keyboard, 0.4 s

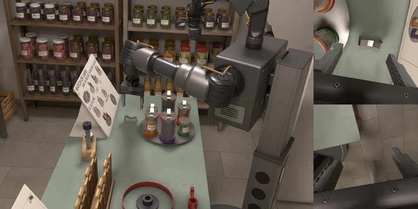R 224 691 1864, 1 100 0, 3 0 100, 92. L -87 888 1529, 1 100 0, -97 1 26, 82. Base. Camera 993, 2 50 87, 100 -4 0

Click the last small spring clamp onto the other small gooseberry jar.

L> a10 f24 w1 q3
